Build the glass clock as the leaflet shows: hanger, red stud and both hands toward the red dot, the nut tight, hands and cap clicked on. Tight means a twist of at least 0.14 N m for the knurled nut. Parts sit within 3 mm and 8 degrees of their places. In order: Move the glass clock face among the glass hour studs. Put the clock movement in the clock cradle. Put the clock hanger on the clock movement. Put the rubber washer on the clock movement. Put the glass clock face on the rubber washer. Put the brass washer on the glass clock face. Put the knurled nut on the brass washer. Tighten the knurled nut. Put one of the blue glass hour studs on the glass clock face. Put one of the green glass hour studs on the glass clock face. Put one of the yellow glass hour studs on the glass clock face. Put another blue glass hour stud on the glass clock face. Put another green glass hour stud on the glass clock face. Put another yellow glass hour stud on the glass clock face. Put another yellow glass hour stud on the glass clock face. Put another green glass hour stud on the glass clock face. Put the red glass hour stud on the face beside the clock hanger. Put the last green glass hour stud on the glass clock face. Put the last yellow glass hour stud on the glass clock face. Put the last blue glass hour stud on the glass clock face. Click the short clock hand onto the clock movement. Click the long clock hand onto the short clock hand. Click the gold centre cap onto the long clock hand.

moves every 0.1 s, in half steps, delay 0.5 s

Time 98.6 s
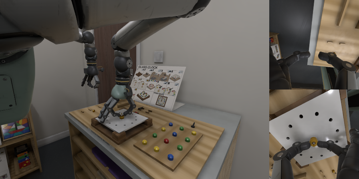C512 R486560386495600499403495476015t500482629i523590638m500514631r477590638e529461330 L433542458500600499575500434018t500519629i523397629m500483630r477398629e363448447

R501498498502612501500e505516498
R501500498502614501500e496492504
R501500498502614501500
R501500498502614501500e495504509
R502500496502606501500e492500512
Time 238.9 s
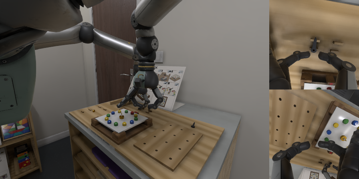C512 R515543365500600501402500520018t500481629i523599632m500517630r477598633e537448294 L508565431499600500575501434018t500519629i523397629m500483630r477398629e438464426

R579498432499444497500e497514445
R578498434499446497500e496514451
R571500439499450497500e495512462
R555502454498460499500
R535502471500474500500
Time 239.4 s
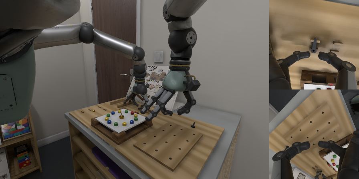C512 R538542346499600501405499468018t500481629i523599632m500517630r477602629e537451272 L508565431499600500575500434018t500519629i523397629m500483630r477398629e438465426

R515502488499488497500
R502500496499496497500
hold
hold
hold
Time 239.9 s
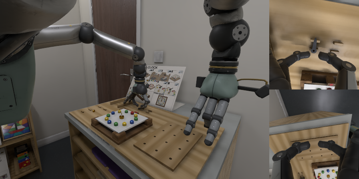C512 R557543331499600500427499431018t500481629i523599632m500517630r477602629e536455262 L508565431500600500575500434018t500519629i523397629m500483630r477398629e438464426

hold
L496500500
R494496504 L495500502
hold
hold
L496498500
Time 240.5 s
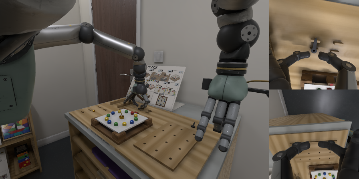C512 R559543330500600500430500429018t500481629i523599632m500517630r477602629e536455261 L508565431500600500575500434018t500519629i523397629m500483630r477398629e438464426

hold
L497502501500504500500
L497510501500510500500
L497516501500512500500
L497512501
hold
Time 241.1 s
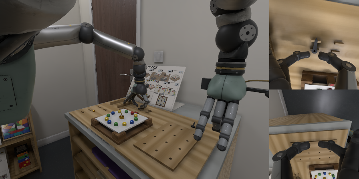C512 R558543330500600500430500429018t500481629i523599632m500517630r477602629e536455262 L508565432500600500575500434018t500519629i523397629m500483630r477398629e437464427

hold
hold
Lt500497500m500503500
Lt500495500m500505500
Lt500495500
